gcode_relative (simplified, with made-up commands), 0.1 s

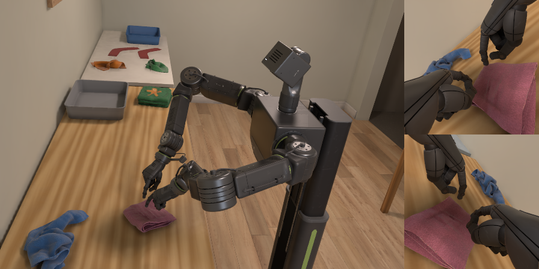R 492 -56 90, -5 8 -100, 82 57 0, 0, tips 28 65 79, 24 92 102, 4 34 54, -8 31 49, -18 32 46. L 467 49 88, 0 -10 -100, -100 6 -1, 0, tips 27 -66 79, 24 -93 102, 4 -34 53, -9 -31 49, -18 -32 46. Base. Camera 551 1151 964, -16 -88 -46, -99 13 10

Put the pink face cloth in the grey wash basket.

T1 G91 G1 X3.4 Y-0.8 Z0.0 A0.3 B0.1 C1.5 S0.0
T2 G91 G1 X1.0 Y-3.5 Z0.0 A-0.2 B0.1 C2.6 S0.0
